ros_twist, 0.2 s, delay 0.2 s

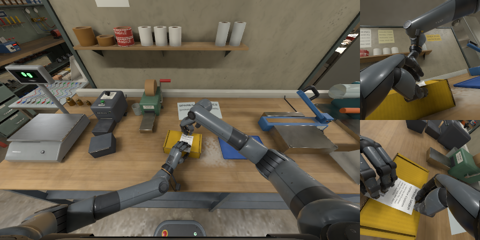R 589 -52 946, -9 -21 -97, 38 90 -22, 6, tips 17 35 123, 24 57 125, 6 58 124, -14 58 121. L 475 -41 937, 62 -65 -44, -55 4 -83, 32, tips 17 -23 123, 26 -71 125, 6 -71 125, -15 -71 121. Base. Head 0 46. Camera 126 1 1536, 70 0 -71, 0 -100 0

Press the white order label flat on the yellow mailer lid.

right_twist: {linear: {x: 0.000, y: 0.000, z: 0.000}, angular: {x: 0.00, y: 0.00, z: 0.00}}
right_gripper: {position: 0.014}
right_thumb: {thumb_x: 0.000, thumb_y: 0.000, thumb_z: 0.000}
right_index: {index_x: 0.000, index_y: 0.000, index_z: 0.000}
right_middle: {middle_x: 0.000, middle_y: 0.000, middle_z: 0.000}
right_ring: {ring_x: 0.000, ring_y: 0.000, ring_z: 0.000}
left_twist: {linear: {x: -0.002, y: 0.001, z: 0.002}, angular: {x: 0.00, y: 0.00, z: 0.00}}
left_gripper: {position: 0.032}
left_thumb: {thumb_x: -0.004, thumb_y: 0.000, thumb_z: 0.005}
left_index: {index_x: 0.000, index_y: 0.000, index_z: 0.000}
left_middle: {middle_x: 0.000, middle_y: 0.000, middle_z: 0.000}
left_ring: {ring_x: 0.000, ring_y: 0.000, ring_z: 0.000}
cmd_vel: {linear: {x: 0.000, y: 0.000}, angular: {z: 0.00}}
head: {pan: 0.00, tilt: 0.00}
